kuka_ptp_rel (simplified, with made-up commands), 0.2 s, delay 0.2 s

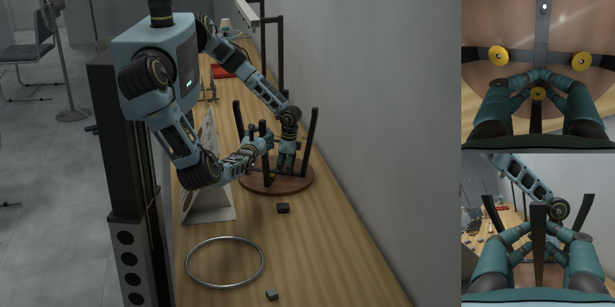R joints 24 1 -90 70 27 19 89, 272 281 251, 16 99 0, 99 -16 0, 15, tips 19 -15 130, 19 16 130, -19 16 130, -19 -15 130. L joints 17 58 -58 75 -117 55 99, 336 418 43, -9 1 -100, 11 99 0, 0, tips 19 8 127, 19 -5 126, -19 -18 131, -19 18 131. Torso joints 918. Base. Camera 531 -1342 1025, -20 87 -46, 98 20 -5

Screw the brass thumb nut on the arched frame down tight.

R: GRIP(0.2)
L: PTP_REL {A1 1.24, A2 0.41, A3 -2.09, A4 0.05, A5 -0.93, A6 -1.82, A7 -16.92}
L: GRIP(12.8)
L: SET_thumb({thumb_x 0.0, thumb_y 5.7, thumb_z 2.0})
L: SET_index({index_x 0.0, index_y -6.4, index_z 2.4})
L: SET_middle({middle_x 0.0, middle_y -6.0, middle_z 2.6})
L: SET_ring({ring_x 0.0, ring_y 7.6, ring_z 3.0})
